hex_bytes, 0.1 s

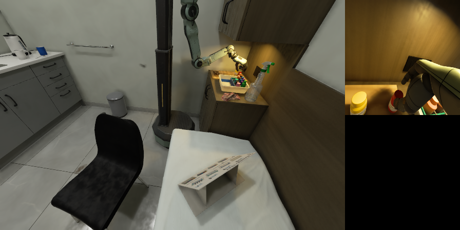R 750 443 1370, 32 94 14, 78 -17 -61, 28, tips 19 23 149, 20 89 150, 8 53 89, -13 48 80. Base. Camera 1375, 2 62 78, 100 -3 0

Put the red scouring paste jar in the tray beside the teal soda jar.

7E47F0841800800800D038008158008007EB800800800800800800800800800800
